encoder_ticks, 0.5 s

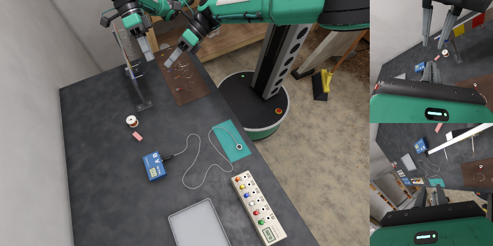R joints 65 3 -33 81 -113 98 76, 665 70 1123, 6 63 -77, -32 -72 -61, 26. L joints 119 29 -122 124 -141 75 69, 620 106 1095, 86 3 -50, -33 -72 -61, 3. Torso joints 643. Camera 767 574 1560, -15 -46 -88, -86 50 -11
2788,2078,1668,2967,767,3168,2915,26,3404,2373,656,3464,444,2896,2832,3,643

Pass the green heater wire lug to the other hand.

2772,2070,1661,2978,754,3158,2922,26,3404,2373,656,3463,443,2894,2830,4,643
